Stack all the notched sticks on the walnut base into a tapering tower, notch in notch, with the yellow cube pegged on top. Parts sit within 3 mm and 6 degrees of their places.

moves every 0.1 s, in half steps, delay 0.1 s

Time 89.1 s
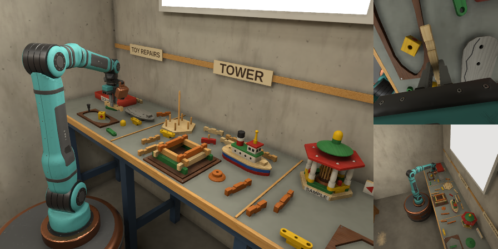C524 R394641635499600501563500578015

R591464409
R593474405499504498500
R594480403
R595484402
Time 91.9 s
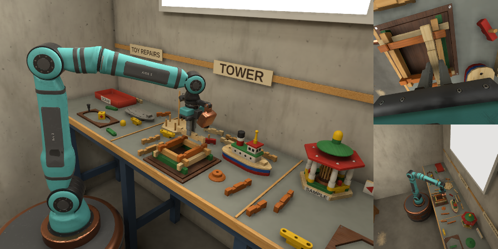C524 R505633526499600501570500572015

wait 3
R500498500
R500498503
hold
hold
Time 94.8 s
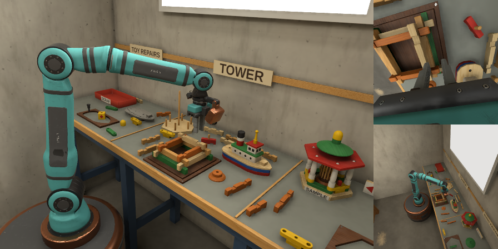C524 R514631530500600500570500572026

R606500556500502500500
R606504556
R606506556
R605514556501502499500
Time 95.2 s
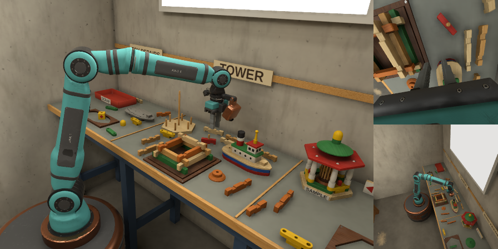C524 R535630541499600500571501571026

R602520554
R589532546
R570542537500502500500
R543550525
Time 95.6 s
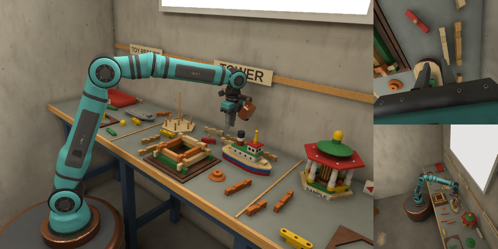C524 R554634550500600500572500570026

R523552514
R507544504
R500534500
R497516500
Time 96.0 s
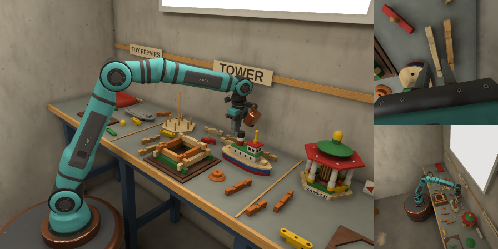C524 R560642554499600500572501569026

hold
hold
R497498500
hold
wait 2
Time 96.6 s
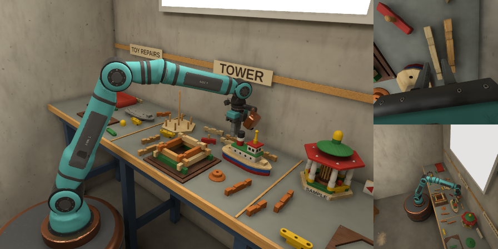C524 R560645554500600500572500569026

hold
R497496500
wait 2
R494512497
R493526496500500497500
R496540496
R499542499
R499542499
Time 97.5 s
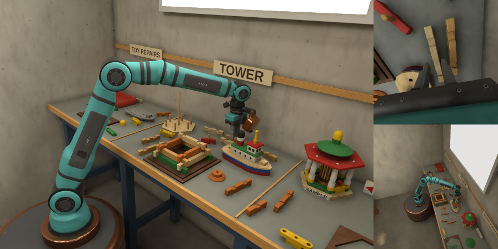C524 R559649553500600500572500569026

R497536500
R497526500
R499518501
hold
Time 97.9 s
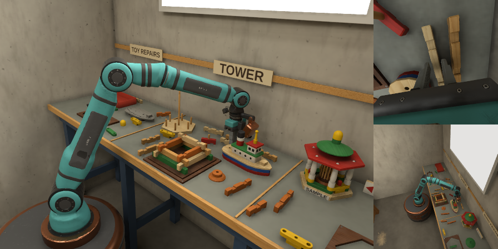C524 R559656553501600500572500569026

R497502500
R497498500
R497498500500500500474
hold
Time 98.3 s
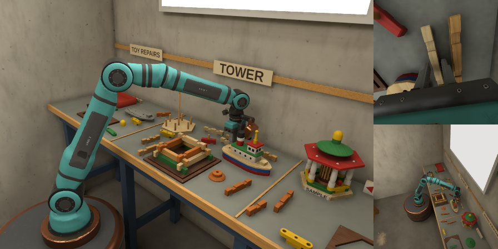C524 R559658553501600500572500569026

hold
hold
R497490500
R497480500
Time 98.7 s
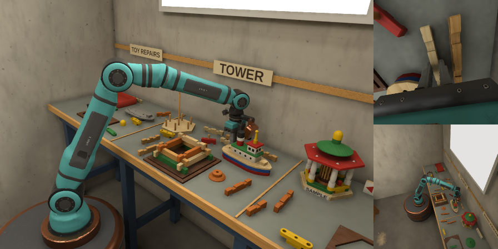C524 R559658553501600500572500569015

R490458499
R483432497
R467406496
R453390494
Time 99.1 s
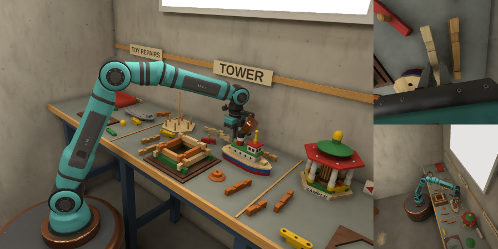C524 R558652553501600500572500569015

R432392490
R412404485
R395426477
R382448467501498501500
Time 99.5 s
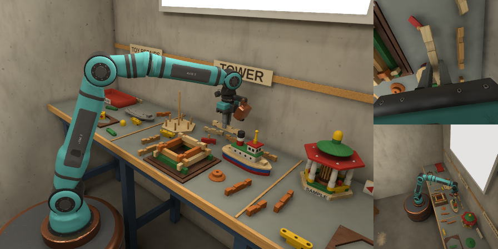C524 R545632551501600500572499569015

R378468457
R377482448
R379492441500498500500
R385498432
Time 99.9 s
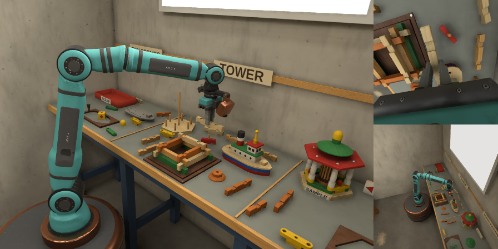C524 R527627545501600501572499570015

R388500423
R395502415499498501500
R402506408
R409510401
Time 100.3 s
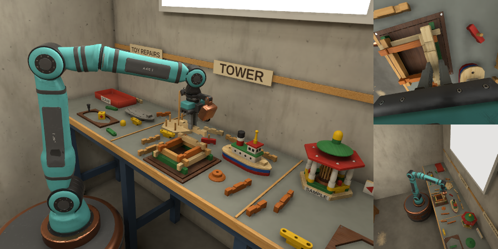C524 R504628530501600501571499571015

R420514402
R430518409
R447518426
R465516447497498500500
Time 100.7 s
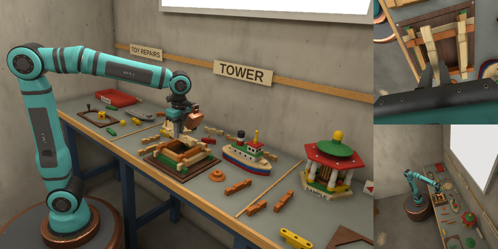C524 R491631513500600501570499571015

R482510470
R492504486
R496498496500500500500
hold
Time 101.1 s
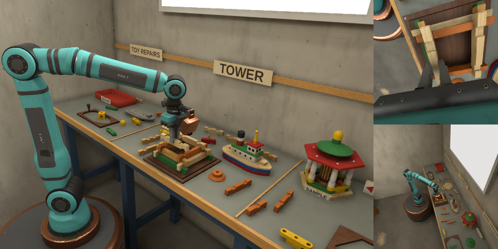C524 R487633507500600500570500572015

hold
hold
R499510501
R499520501
R499530501
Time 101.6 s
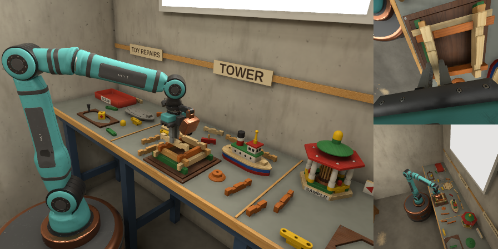C524 R487633507500600500570500572015

R500528500
R499524501
R499518501
R497512500
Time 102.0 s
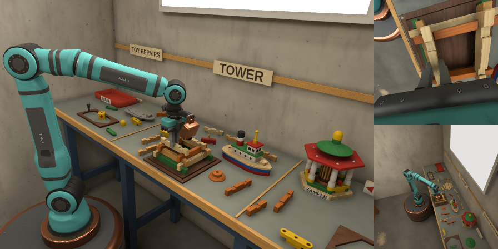C524 R487639507500600500570500572015

R499508499500500500511
hold
hold
hold
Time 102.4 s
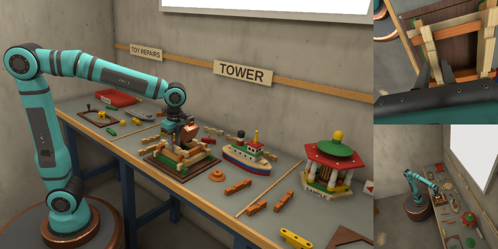C524 R487641507500600500570500572026

R497496500
R499486501
R501474504
R513454510
R528440520501500499500
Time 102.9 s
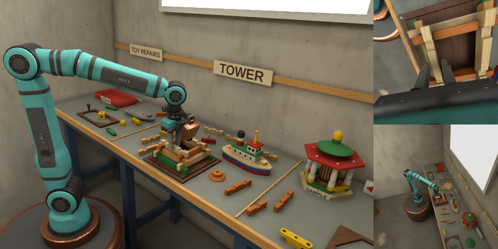C524 R488638508500600500570500572026

R553440538
R577452556501502499500
R595470569501502499500
R605482576503504497500
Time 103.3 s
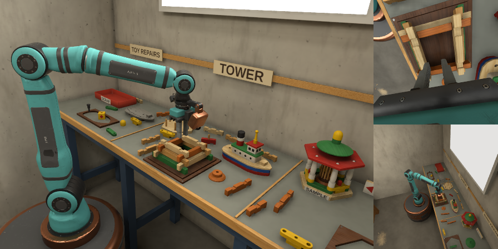C524 R498629515501600500570499571026

R607490577
R609494578503504497500
R608498579503502497500
R608500578503502497500
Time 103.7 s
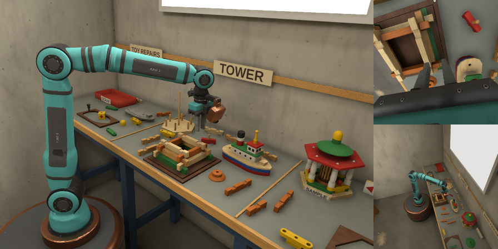C524 R518627529502600502572498570026

R606502578503502497500
R606502578503504497500
R607504579503504497500
R608506578503504497500
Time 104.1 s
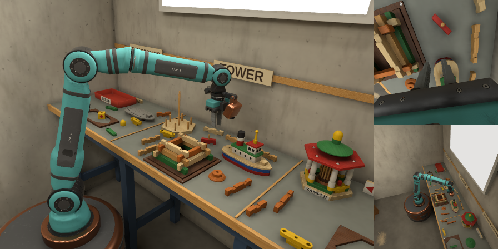C524 R534628541503600503572496569026

R607512579503502497500
R603516574503502497500
R591526567503502497500
R574540555503502497500
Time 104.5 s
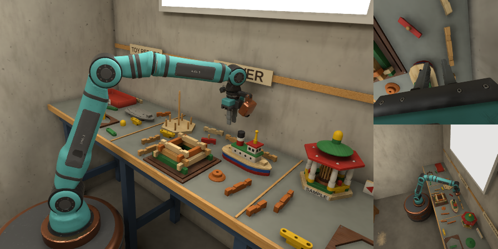C524 R554630555504600504574495568026

R550556537
R529566521
R512558511
R503542506
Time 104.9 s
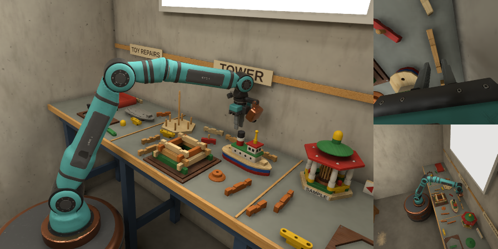C524 R565641563505600505574493567026

R499520501
R497508500
hold
hold
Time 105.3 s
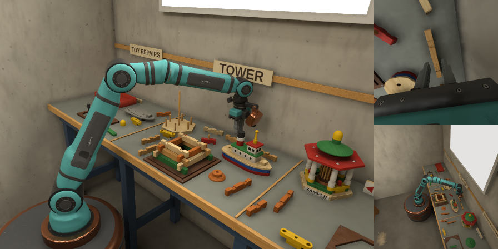C524 R566645563505600505574493567026

hold
R496512499
R494526497
R496542499
R497544500500502500500
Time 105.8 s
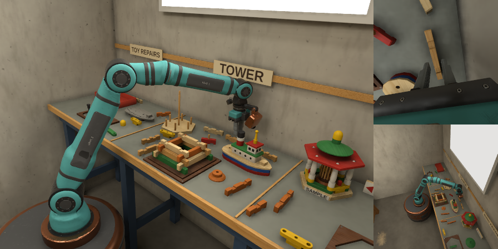C524 R566647563505600505574493567026

R500542503
R499536501
R500528500
R500518500
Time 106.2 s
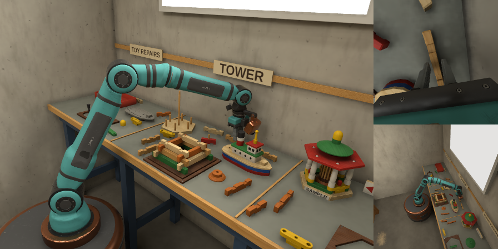C524 R566656563505600505575493566026

R500508500
hold
hold
R497498500499500499474
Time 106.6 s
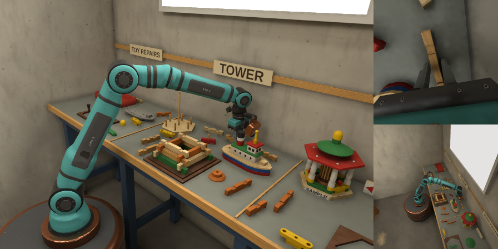C524 R566658563505600505575493566026

hold
hold
hold
R500492500
R499480499
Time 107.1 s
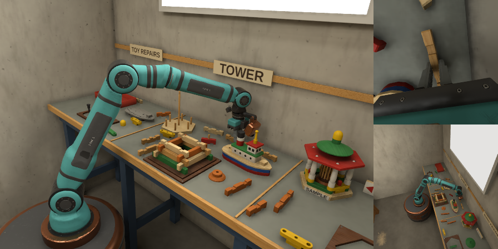C524 R566658563505600504575493566015

R493458496501498499500
R487434491500494500500
R475418480500484500500
R460416466497472500500
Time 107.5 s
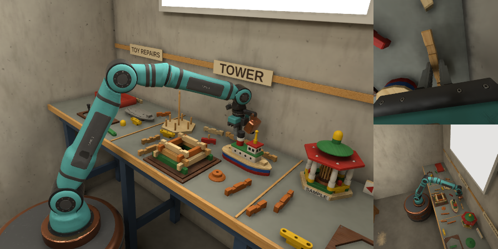C524 R565652562506600505574493567015

R447426455497460500500
R439440448497456500500
R438452445497454500500
R439460445497454500500
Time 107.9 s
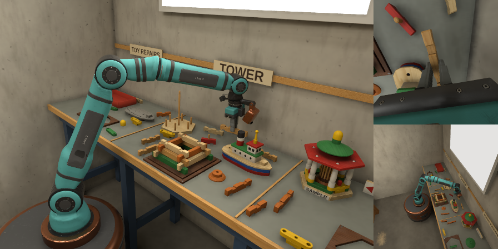C524 R558640557505600504561494579015

R437466447496452500500
R438472446496452500500
R438476446496452500500
R437478445496454501500
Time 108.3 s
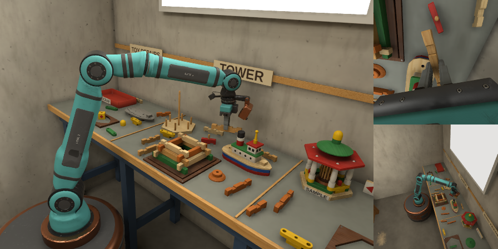C524 R548634547504600504536495593015

R436478446496454501500
R437478444496454501500
R438480445498452500500
R438482446498452500500
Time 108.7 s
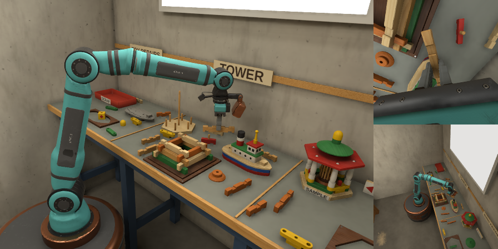C524 R535630536503600502504498600015

R436486448498454502500
R438492447498454502500
R437496447498454502500
R438500444498452501500
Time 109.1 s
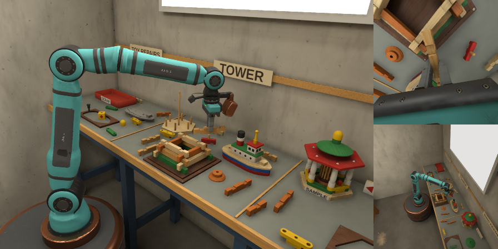C524 R526628528502600502478499598015

R438500447497452501500
R438500445497452501500
R441500449497456501500
R444500454497460501500
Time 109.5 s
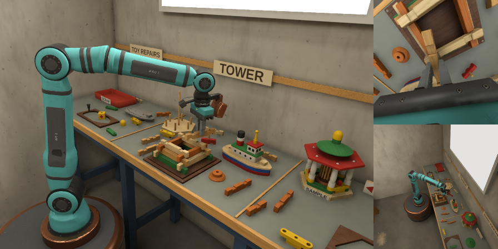C524 R514628517501600501447500585015

R455502463499468502500
R467502473499476502500
R481502485
R490500493500494500500
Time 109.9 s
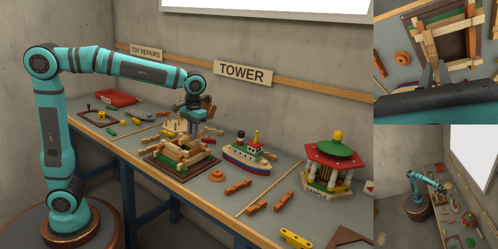C524 R506629510500600500430500572015

hold
hold
hold
R500510500
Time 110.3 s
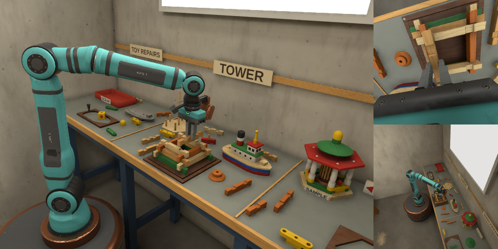C524 R505629509500600500428500570015

R499522499499500501500
R499530499
R497528500
R499522501
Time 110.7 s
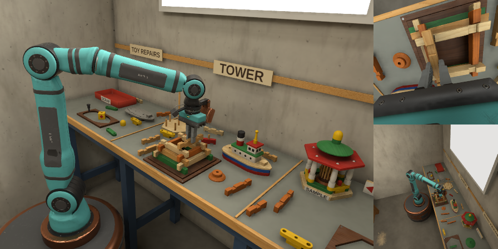C524 R505633509500600500428500570015

R497518500
R499512499
R497508500499500499511
hold
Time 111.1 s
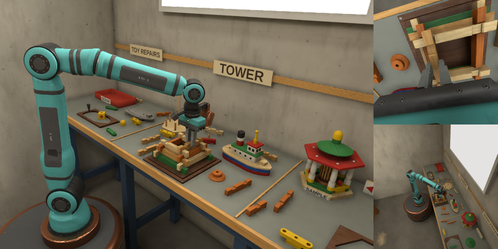C524 R505637509500600500428500570015

hold
hold
R499496499
R499486499
R497474500
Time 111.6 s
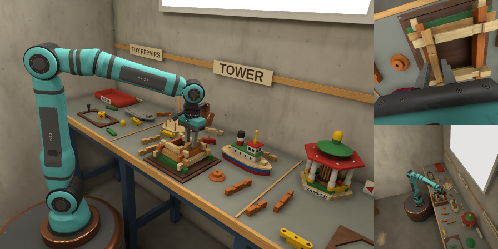C524 R505637509500600499428501570026

R489456508
R476446515
R451448530
R430458543500502500500
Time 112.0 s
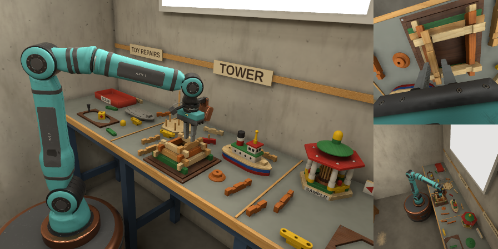C524 R503631510500600499428501570026

R409474558500504500500
R396488565
R389500570501504501500
R388506570
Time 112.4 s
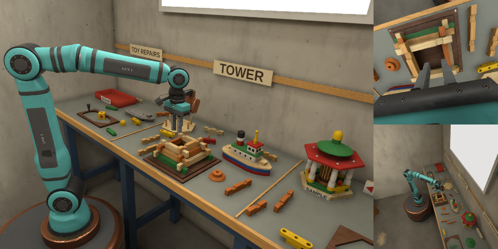C524 R487626520500600499430501571026

R390516569503504500500
R395526565501504499500
R409542557
R429554543
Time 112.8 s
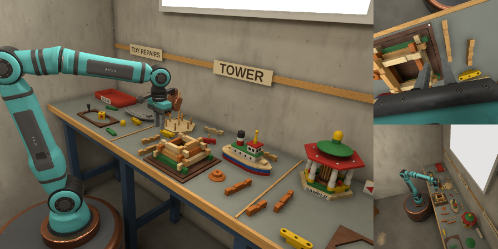C524 R468629532501600499431501573026

R455568527501502501500
R476570513
R490560505
R496542502
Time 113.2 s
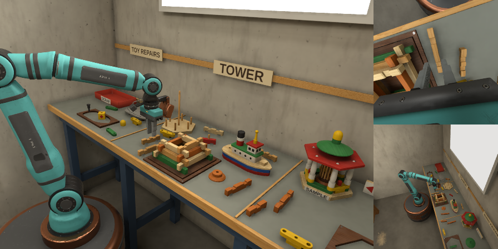C524 R460641537500600499432501573026

R497522500
hold
hold
hold
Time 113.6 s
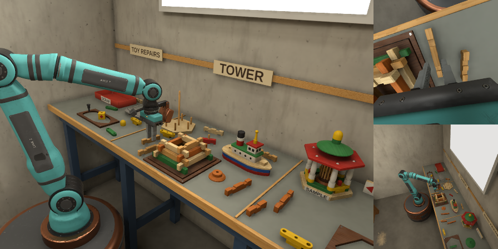C524 R460646537500600500432500573026

R497510497
R498526496
R498540496
R497546497
R499542499
